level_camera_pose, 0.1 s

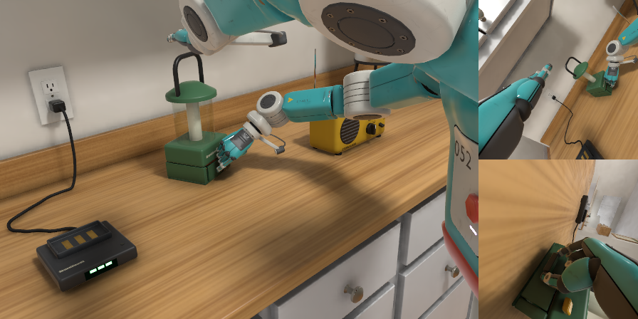R -59 366 837, -58 74 34, -51 0 -86, 15, tips 9 13 82, 10 47 83, 4 30 42, -6 28 37, -14 27 34. L -50 107 550, -14 88 46, 27 48 -83, 19, tips 37 -69 49, 18 -95 64, 3 -101 68, -11 -95 64, -26 -82 56. Camera 390, -3 39 92, 100 7 0
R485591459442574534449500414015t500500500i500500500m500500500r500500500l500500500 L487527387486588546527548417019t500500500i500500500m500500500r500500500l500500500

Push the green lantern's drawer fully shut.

R485591459442574534449500414001t502515496i502485496l500499500 Lt501500501i499501501l500500499
